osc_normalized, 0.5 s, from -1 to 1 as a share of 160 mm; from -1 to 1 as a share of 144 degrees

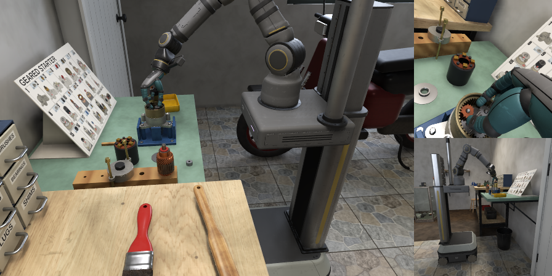R 492 6 949, -15 30 -94, 89 45 0, 9, tips 13 24 104, 13 54 105, 5 37 62. Base. Camera 406 919 1379, -8 -84 -53, -100 10 0

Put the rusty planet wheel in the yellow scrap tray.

[-0.014, 0.025, -0.075, 0.000, 0.000, 0.000, 0.77, 0.000, 0.000, 0.000, 0.000, 0.000, 0.000, 0.000, 0.000, 0.000, 0.000, 0.000, 0.000]
